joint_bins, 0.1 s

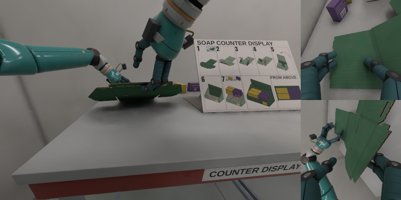R joints 126 50 -98 123 -129 45 80, 481 69 137, 51 52 -69, -49 -48 -72, 67, tips 0 -42 146, 12 42 147, -12 41 146. L joints 77 43 -33 52 -89 67 -161, 713 178 28, 33 -60 -73, -94 -25 -23, 64, tips 0 41 145, 12 -40 147, -12 -40 147. Torso joints 432. Base. Head 7 19. Camera 194 11 161, 94 11 -32, 12 -99 0

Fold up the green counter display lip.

135 128 128 119 143 123 117 134 128 128 128 128 128 128 128 128 128 128 128 128 128 128 128 128 160 128 128 128 128 128 128 128 128 128 128 128 128 128 128 128
